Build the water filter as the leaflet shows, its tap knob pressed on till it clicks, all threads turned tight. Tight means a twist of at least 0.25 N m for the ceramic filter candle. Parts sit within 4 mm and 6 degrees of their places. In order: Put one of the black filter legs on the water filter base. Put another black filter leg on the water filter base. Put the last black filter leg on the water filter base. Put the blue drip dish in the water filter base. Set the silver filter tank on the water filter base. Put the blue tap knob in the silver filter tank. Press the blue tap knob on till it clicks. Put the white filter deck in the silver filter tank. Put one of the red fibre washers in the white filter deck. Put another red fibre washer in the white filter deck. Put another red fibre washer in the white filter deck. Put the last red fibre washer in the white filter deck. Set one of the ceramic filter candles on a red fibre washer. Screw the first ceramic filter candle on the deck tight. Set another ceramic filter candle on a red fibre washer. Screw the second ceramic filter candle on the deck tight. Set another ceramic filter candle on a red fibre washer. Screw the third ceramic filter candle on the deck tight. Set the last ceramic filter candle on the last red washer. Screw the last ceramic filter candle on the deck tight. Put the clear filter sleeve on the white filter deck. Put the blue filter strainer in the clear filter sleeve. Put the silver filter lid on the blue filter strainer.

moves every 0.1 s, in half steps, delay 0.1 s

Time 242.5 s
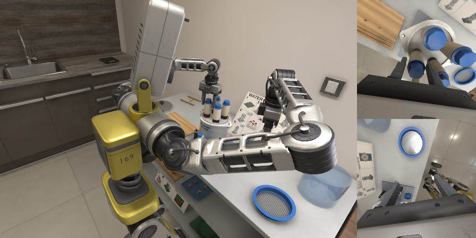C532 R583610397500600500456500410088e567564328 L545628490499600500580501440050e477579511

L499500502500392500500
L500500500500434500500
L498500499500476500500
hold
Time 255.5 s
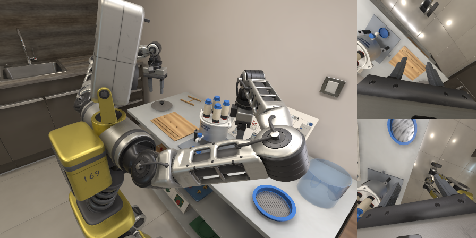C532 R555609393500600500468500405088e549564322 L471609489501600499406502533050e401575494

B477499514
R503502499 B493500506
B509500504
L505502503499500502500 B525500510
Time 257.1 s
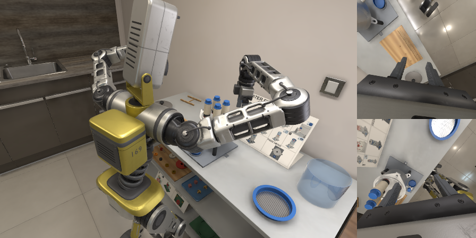C532 R572610442500600500487500401088e580564371 L471610520501600499401501514050e402575512

hold
hold
hold
R527506485500488500460
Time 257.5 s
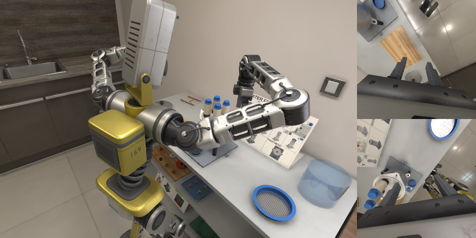C532 R572610442500600500487500401088e579564371 L471610520501600499401501514050e401575511

R556514469500474500460
R582520454500458500460
R600524443500442500477
R606526440500432500500
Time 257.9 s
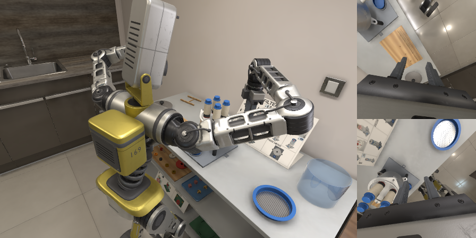C532 R580612437500600500501500400040e581570365 L471610520501600499401501514050e401575511

R609526439500424500500e501532464
R610526437499418497500
R612526438499416497500
R609526439501416498500
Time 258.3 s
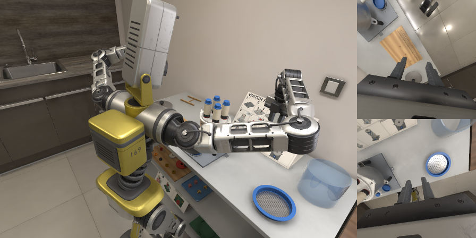C532 R607618422500600500559501419026e582579356 L471610520501600499401501514050e401575511

R605526442501416498500
R604534444499418497500
R603548445499422497500
R593568451499428497500
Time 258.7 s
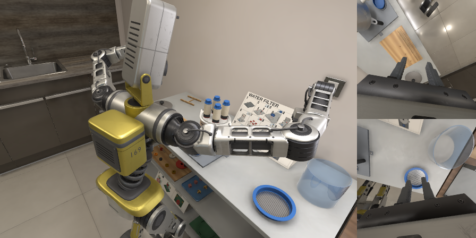C532 R631625409499600500595501470026e583583356 L471610520501600499401501514050e401575511

R578588459501434498500e512516532
R557602472501450498500
R536606484499468497500
R518590492499484497500
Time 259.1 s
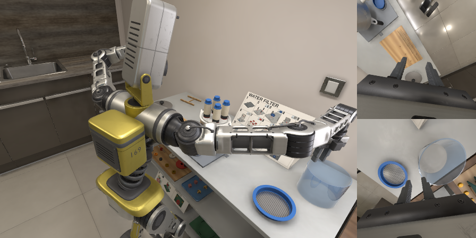C532 R646640400499600500599501514026e586587362 L471610520501600499401501514050e401575511

R507564499
R502532501
hold
hold
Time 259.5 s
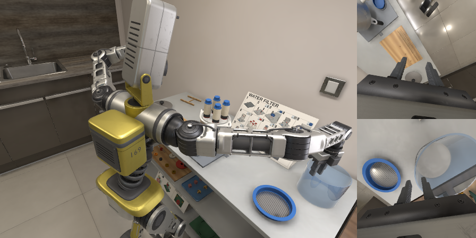C532 R650658398500600500597500524026e587592365 L471610520501600499401501514050e401575511

R500500500
hold
R502506497500494500500
R503510490500486500500
R503512490500482500500
